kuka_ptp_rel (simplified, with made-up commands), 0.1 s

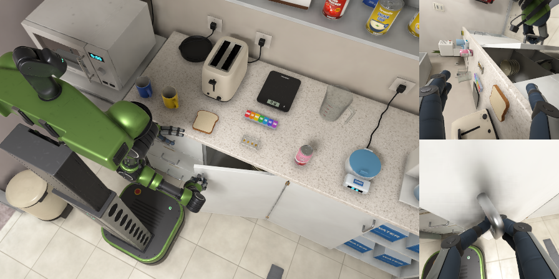R joints 86 -23 91 41 -107 -10, 256 -352 818, 69 -6 -72, -8 -100 1, 0, tips 0 -6 143, 12 1 144, -12 13 150. L joints -57 -8 126 4 -92 -14, 307 -199 1094, 30 -86 -42, -9 41 -91, 126, tips 0 75 145, 12 -74 147, -12 -74 147. Torso joints 761. Camera -250 -678 2430, 41 22 -88, 45 -89 -1

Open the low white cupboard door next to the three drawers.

R: PTP_REL {A1 -0.04, A2 0.18, A3 0.79, A4 -1.79, A5 -0.60, A6 0.89}
